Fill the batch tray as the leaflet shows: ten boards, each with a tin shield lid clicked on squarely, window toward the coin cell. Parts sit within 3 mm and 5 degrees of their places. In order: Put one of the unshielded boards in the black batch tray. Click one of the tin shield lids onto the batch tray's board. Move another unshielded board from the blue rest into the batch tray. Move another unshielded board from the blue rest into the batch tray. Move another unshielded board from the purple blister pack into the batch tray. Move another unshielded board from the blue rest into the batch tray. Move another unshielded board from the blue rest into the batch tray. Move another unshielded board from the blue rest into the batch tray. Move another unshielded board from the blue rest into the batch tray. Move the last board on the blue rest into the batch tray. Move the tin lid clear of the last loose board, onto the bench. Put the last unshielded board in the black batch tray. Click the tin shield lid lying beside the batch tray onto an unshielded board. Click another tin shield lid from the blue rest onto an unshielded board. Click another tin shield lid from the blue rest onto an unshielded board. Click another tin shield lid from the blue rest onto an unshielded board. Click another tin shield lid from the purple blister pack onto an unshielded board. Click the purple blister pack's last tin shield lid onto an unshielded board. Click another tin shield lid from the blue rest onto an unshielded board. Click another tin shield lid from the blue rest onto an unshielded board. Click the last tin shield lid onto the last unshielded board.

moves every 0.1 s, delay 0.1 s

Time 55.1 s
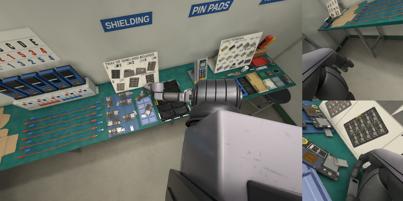C566 R494721371500600500433500574020t515522609i523570610m505544568r489540561l473537555e575638317 L443676156500600500597500475096t515512623i526395624m505394625r484394622l460398603e537618107 E424566

R500493500
Rm500500497r500501498l500501498
hold
hold
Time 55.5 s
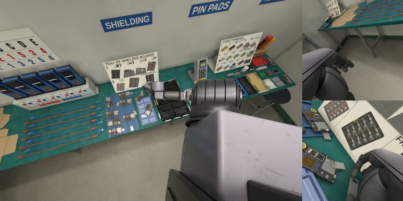C566 R494720371500600500433500574020t515522609i523570610m505544565r488542558l473538553e576637318 L443676156500600500597500475096t515512623i526395624m505394625r484394622l460398603e537618107 E424566

R502497502500497500500
R506494504500493500500m500501500r500501500l500501499
R511494506500488500500
R513495507499485500500
